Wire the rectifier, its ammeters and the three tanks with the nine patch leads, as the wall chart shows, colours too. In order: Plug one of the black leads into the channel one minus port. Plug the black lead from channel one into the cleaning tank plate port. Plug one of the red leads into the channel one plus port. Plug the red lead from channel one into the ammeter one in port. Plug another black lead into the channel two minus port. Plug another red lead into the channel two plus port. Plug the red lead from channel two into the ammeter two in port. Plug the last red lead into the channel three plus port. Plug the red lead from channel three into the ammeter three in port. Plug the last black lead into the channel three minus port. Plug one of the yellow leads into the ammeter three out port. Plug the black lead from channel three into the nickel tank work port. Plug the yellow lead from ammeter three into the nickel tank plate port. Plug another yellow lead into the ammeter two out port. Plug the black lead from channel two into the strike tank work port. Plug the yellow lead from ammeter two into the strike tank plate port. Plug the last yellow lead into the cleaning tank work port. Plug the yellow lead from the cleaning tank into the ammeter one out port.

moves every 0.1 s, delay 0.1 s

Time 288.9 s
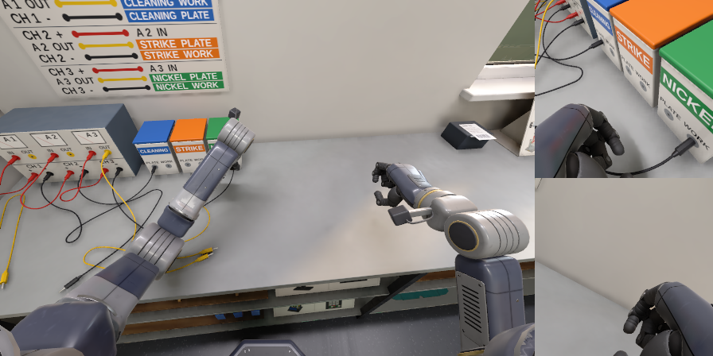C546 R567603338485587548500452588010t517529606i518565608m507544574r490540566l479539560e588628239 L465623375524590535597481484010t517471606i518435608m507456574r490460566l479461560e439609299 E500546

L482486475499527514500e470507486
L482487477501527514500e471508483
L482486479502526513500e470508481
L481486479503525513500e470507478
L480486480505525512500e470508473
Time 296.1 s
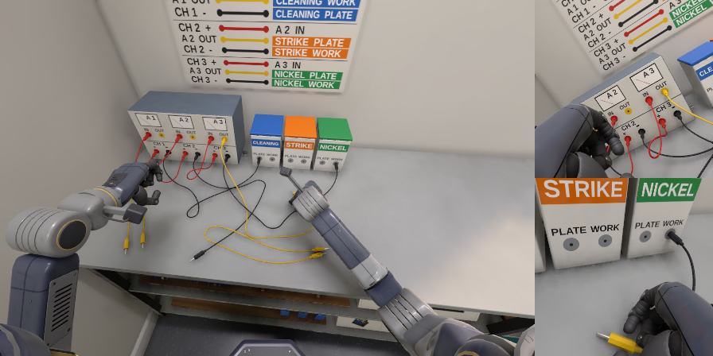C546 R525648368465587535571500571010t518529606i518565608m507544574r490540566l479539560e570629272 L431602339515587547500548412010t517471606i518435608m507456574r490460566l479461560e407627240 E500546

hold
Rt500505500i500495500
hold
hold
Ri500495500
hold
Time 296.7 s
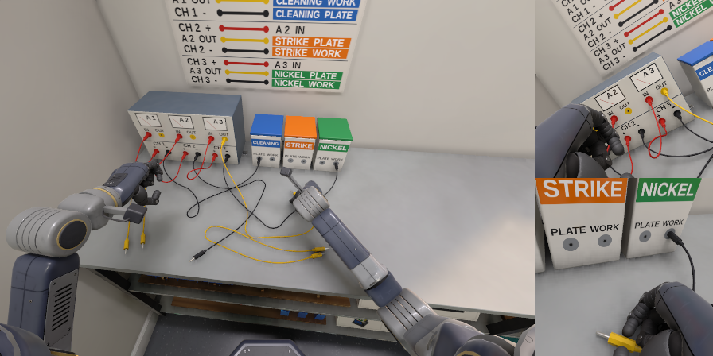C546 R525648368465587535571499571003t518534606i518560608m507544574r490540566l479539560e570629271 L431602339515587547500548412010t517471606i518435608m507456574r490460566l479461560e407627240 E500546

Rt499501500i500495500
Rt499499500i500499500
Rt500502499i501497499m500500499r500500498l500500498
Rt500505498i501494497m500500497r500500497l501500497
Rt500506498
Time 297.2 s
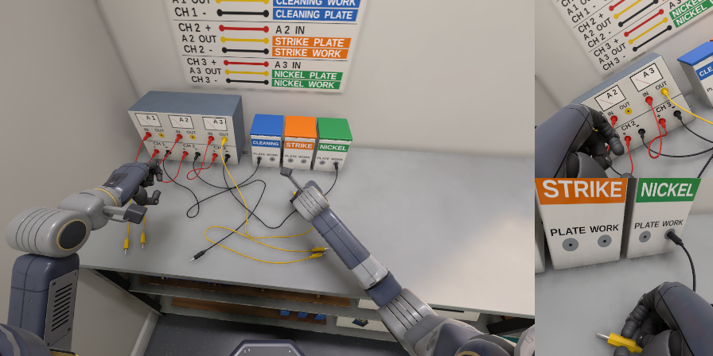C546 R525648368466587535571499571002t518534606i519557608m507544574r490540566l479539560e570629271 L431602339515587547500548412010t517471606i518435608m507456574r490460566l479461560e407627240 E500546

Ri501494497m500500497r500500497l501501497
Rt500506498m500500497r500500497
Rm500500497l500500498
Rm500500497r500500497l500500498
hold
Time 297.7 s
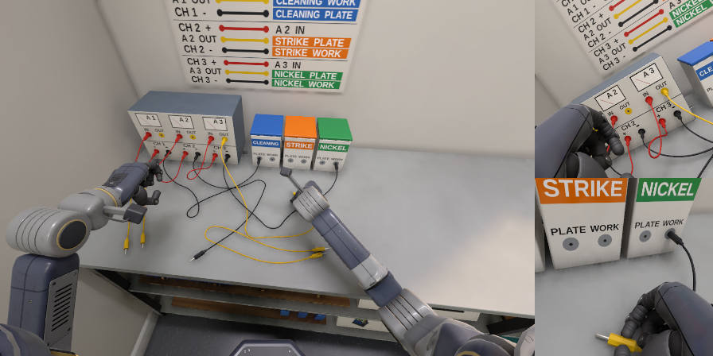C546 R525648368465587535571499571000t518535606i519556607m507544568r490540561l479539555e570629271 L431602339515587547500548412010t517471606i518435608m507456574r490460566l479461560e407627240 E500546

Rm500500497r500501497l500501498
R500498499
R500493500
R498486501i501495498m500501497r500501498l500501498
R496481501t500503499i500496499m500501498
R497478501500502500500t500502499i500497499m500501500r500502499l500501500
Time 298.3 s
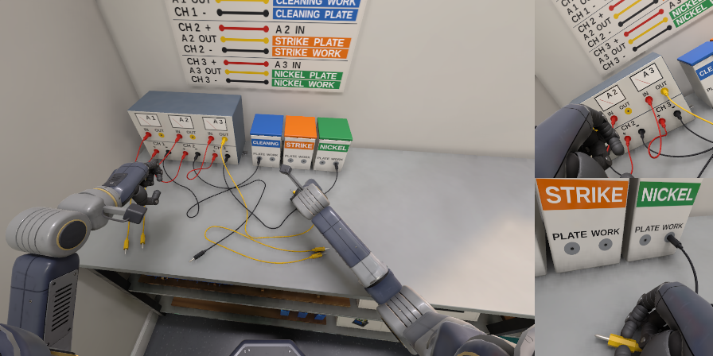C546 R525645368466587535571500571000t517535606i519556608m507544565r490541558l478541552e570628273 L431602339515587547500548412010t517471606i518435608m507456574r490460566l479461560e407627240 E500546

R502475499499506500500m500500502r500501501l501500501
R511477496499511500500l501499502
R522484491499516500500t501503499m500499502r500500502e501495506
R531491491499521500500e501497504
R535496496499525500500e498497506
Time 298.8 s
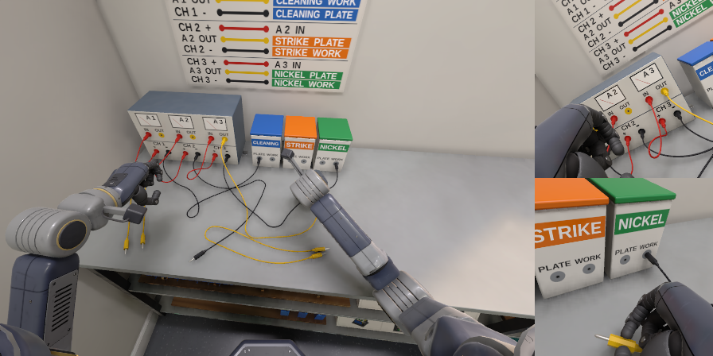C546 R531634366473588540584501555001t517534606i519556608m507544566r490542559l479540553e570624279 L431603339515587547500548412010t517471606i518435608m507456574r490460566l479461560e408627240 E500546

R533502506498527501500t501504498i501496498e495493513
R528506516498527501500t501505498m500501499r500500499l500501499e491487521
R522507523498526500500t500504498m500501498r500500498e487483527
R515507527499524500500i500497498m500500499r500500499e483479530
R510506527499520500500i500496498
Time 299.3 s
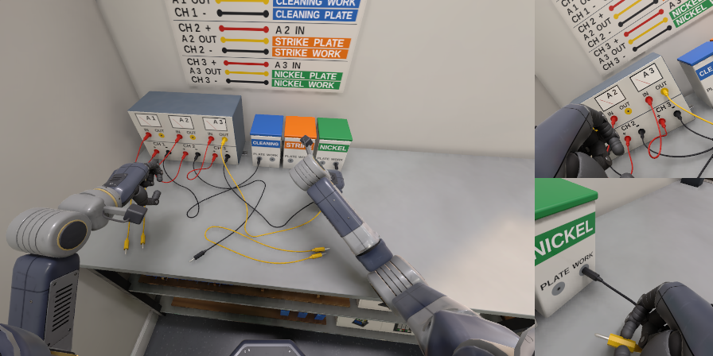C546 R546636372492589545599503512001t518535606i519556608m507545565r490542558l479541553e566620287 L431603339515587547500548412010t517471606i518435608m507456574r490460566l479461560e407627240 E500546

R507504525499516500500t501504498
R504502521500511501500t501505498i501495498m500501499r499501499l500500499
R503501517500507501500t501506497i501494497m500501498
R503501514500504500500r500501498
R502500511t500504498i501496498
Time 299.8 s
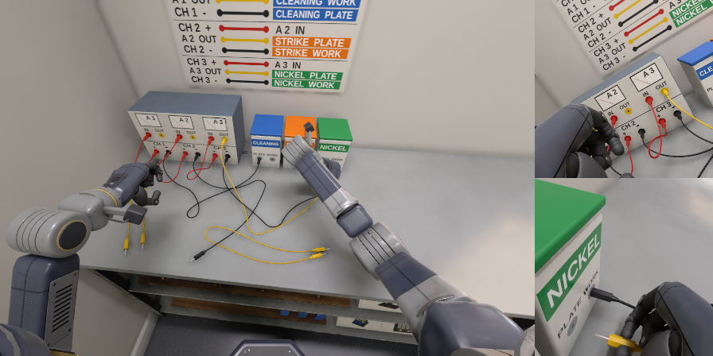C546 R550638385504589545599504484001t517535606i519556608m507545564r490543557l478541552e557608300 L431603339515587547500548412010t517471606i518435608m507456574r490460566l479461560e408627240 E500546

R501500507t500503499i500498499m500500501r500499500
Rm500499502r500499501l501500501
Rm500499503r500499502l501500502
R501499499r500500502
hold
